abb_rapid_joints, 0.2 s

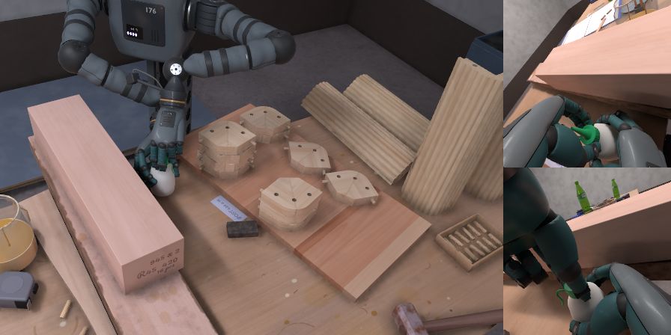R joints 80 -14 -119 88 -164 89 9, 464 178 51, 59 63 -50, 73 -68 1, 49, tips 18 13 124, 25 75 125, 7 80 124, -10 42 56, -22 42 51. L joints 105 55 -109 122 57 -72 81, 457 175 102, -1 1 -100, -99 -12 1, 23, tips 19 -28 124, 23 -67 125, 6 -65 125, -10 -43 56, -22 -41 51. Torso joints 644. Camera 1313 502 921, -74 -9 -67, -21 97 10
T_ROB_R: MoveAbsJ [80.3,-14.0,-118.6,88.4,-164.0,89.3,8.6], vmax, fine, tool0;
T_ROB_R: g_MoveTo 49.4;
T_ROB_R: Set_thumb [17.9,12.9,124.0];
T_ROB_R: Set_index [25.3,74.7,125.1];
T_ROB_R: Set_middle [7.0,79.9,124.3];
T_ROB_R: Set_ring [-10.4,41.8,56.2];
T_ROB_R: Set_little [-22.0,42.2,51.0];
T_ROB_L: MoveAbsJ [104.8,54.8,-108.8,121.7,56.9,-71.7,81.4], vmax, fine, tool0;
T_ROB_L: g_MoveTo 22.6;
T_ROB_L: Set_thumb [18.7,-28.0,124.1];
T_ROB_L: Set_index [22.6,-66.6,125.5];
T_ROB_L: Set_middle [5.9,-64.7,124.7];
T_ROB_L: Set_ring [-10.0,-42.9,55.6];
T_ROB_L: Set_little [-22.0,-41.5,50.7];
Set_torso [644.3];

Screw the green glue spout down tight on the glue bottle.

T_ROB_R: MoveAbsJ [79.8,-13.8,-118.9,88.3,-163.7,88.6,8.7], vmax, fine, tool0;
T_ROB_R: g_MoveTo 34.6;
T_ROB_R: Set_thumb [17.2,46.0,116.1];
T_ROB_R: Set_index [21.7,58.7,121.3];
T_ROB_R: Set_middle [5.3,63.1,120.1];
T_ROB_R: Set_ring [-10.6,42.1,56.1];
T_ROB_R: Set_little [-21.6,42.2,50.8];
T_ROB_L: MoveAbsJ [107.1,61.0,-111.6,118.7,64.8,-55.5,53.8], vmax, fine, tool0;
T_ROB_L: g_MoveTo 6.0;
T_ROB_L: Set_thumb [15.1,-56.4,113.0];
T_ROB_L: Set_index [20.8,-48.4,119.4];
T_ROB_L: Set_middle [5.2,-50.7,119.0];
T_ROB_L: Set_ring [-10.2,-43.2,55.5];
T_ROB_L: Set_little [-21.2,-40.6,51.1];
